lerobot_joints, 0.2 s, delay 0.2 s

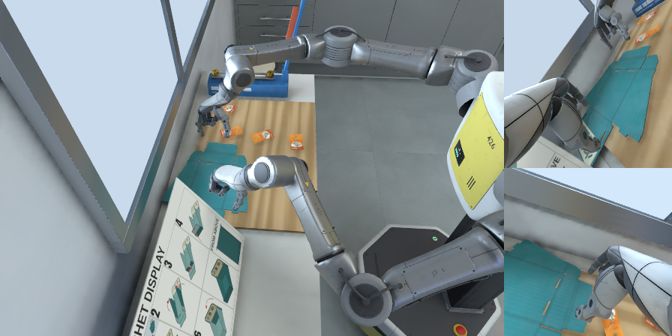R joints 80 43 -67 48 -99 59 -140, 842 -183 90, -8 29 -95, 97 -21 -14, 48, tips 11 7 134, 16 95 135, 7 47 81, -11 44 71. L joints 58 32 -44 97 33 -73 26, 773 77 100, 26 9 -96, -83 52 -18, 48, tips 11 -7 134, 16 -95 135, 7 -47 81, -11 -43 71. Torso joints 583. Base. Camera 623 670 932, 7 -64 -76, -100 -8 -3
{"right_j1.pos": 79.8, "right_j2.pos": 42.7, "right_j3.pos": -67.0, "right_j4.pos": 47.9, "right_j5.pos": -98.8, "right_j6.pos": 59.3, "right_j7.pos": -139.8, "right_grip.pos": 46, "right_thumb_x.pos": 11.5, "right_thumb_y.pos": 7.0, "right_thumb_z.pos": 133.6, "right_index_x.pos": 16.3, "right_index_y.pos": 94.8, "right_index_z.pos": 135.4, "right_middle_x.pos": 6.7, "right_middle_y.pos": 47.0, "right_middle_z.pos": 80.6, "right_ring_x.pos": -11.0, "right_ring_y.pos": 44.0, "right_ring_z.pos": 70.8, "left_j1.pos": 58.0, "left_j2.pos": 31.6, "left_j3.pos": -44.2, "left_j4.pos": 96.6, "left_j5.pos": 32.9, "left_j6.pos": -73.5, "left_j7.pos": 26.5, "left_grip.pos": 46, "left_thumb_x.pos": 11.5, "left_thumb_y.pos": -6.9, "left_thumb_z.pos": 133.6, "left_index_x.pos": 15.8, "left_index_y.pos": -94.6, "left_index_z.pos": 134.9, "left_middle_x.pos": 6.6, "left_middle_y.pos": -46.9, "left_middle_z.pos": 80.6, "left_ring_x.pos": -10.9, "left_ring_y.pos": -43.4, "left_ring_z.pos": 71.3, "t1.pos": 583.5, "forward.pos": 0.0, "left.pos": 0.0, "turn_left.pos": 0.0}

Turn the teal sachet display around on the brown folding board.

{"right_j1.pos": 78.1, "right_j2.pos": 38.2, "right_j3.pos": -66.4, "right_j4.pos": 39.4, "right_j5.pos": -97.1, "right_j6.pos": 58.4, "right_j7.pos": -139.8, "right_grip.pos": 46, "right_thumb_x.pos": 11.1, "right_thumb_y.pos": 6.6, "right_thumb_z.pos": 133.6, "right_index_x.pos": 15.6, "right_index_y.pos": 94.6, "right_index_z.pos": 135.3, "right_middle_x.pos": 6.0, "right_middle_y.pos": 47.0, "right_middle_z.pos": 80.2, "right_ring_x.pos": -11.0, "right_ring_y.pos": 44.0, "right_ring_z.pos": 70.8, "left_j1.pos": 56.5, "left_j2.pos": 28.3, "left_j3.pos": -47.6, "left_j4.pos": 89.5, "left_j5.pos": 29.5, "left_j6.pos": -62.7, "left_j7.pos": 20.7, "left_grip.pos": 46, "left_thumb_x.pos": 11.4, "left_thumb_y.pos": -6.9, "left_thumb_z.pos": 133.6, "left_index_x.pos": 15.8, "left_index_y.pos": -94.7, "left_index_z.pos": 134.9, "left_middle_x.pos": 6.6, "left_middle_y.pos": -46.1, "left_middle_z.pos": 80.2, "left_ring_x.pos": -11.0, "left_ring_y.pos": -43.4, "left_ring_z.pos": 71.4, "t1.pos": 583.6, "forward.pos": -0.1, "left.pos": 0.0, "turn_left.pos": 0.0}
